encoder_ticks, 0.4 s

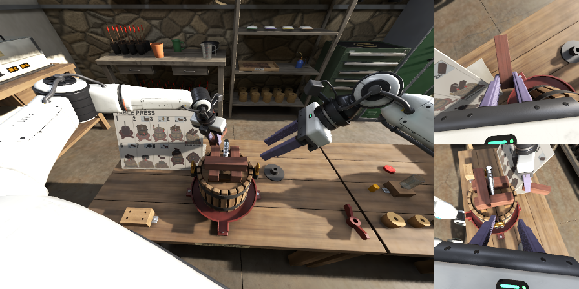R joints 82 27 -72 86 -79 74 -34, 502 22 287, -2 57 -82, 100 3 0, 59. L joints 90 46 -101 93 -107 65 51, 585 247 163, 35 -1 -94, -2 -100 1, 31. Torso joints 344. Base. Camera 144 34 616, 65 30 -70, 42 -91 0
2977,2350,1224,3030,1150,2891,1657,59,3071,2574,896,3108,834,2785,2629,31,344,0,0,2048

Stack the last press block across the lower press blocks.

2911,2394,1184,3006,1041,2771,1760,64,3130,2640,938,3193,927,2824,2424,21,344,0,0,2048
